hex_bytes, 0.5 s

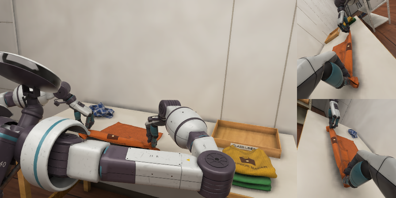R 36 622 1245, 0 100 0, -44 0 90, 0, tips 20 48 154, 30 64 155, 6 57 153. L -349 624 1417, 0 100 9, -100 0 3, 0, tips 19 -47 154, 28 -65 156, 6 -63 154. Base. Camera 1487, 1 30 96, 100 -3 0

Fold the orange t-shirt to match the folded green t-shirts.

8017E189D80A7F6802FFF80080080080080080080080080081A81788380584F800FFF800800800800800800800800800800800800
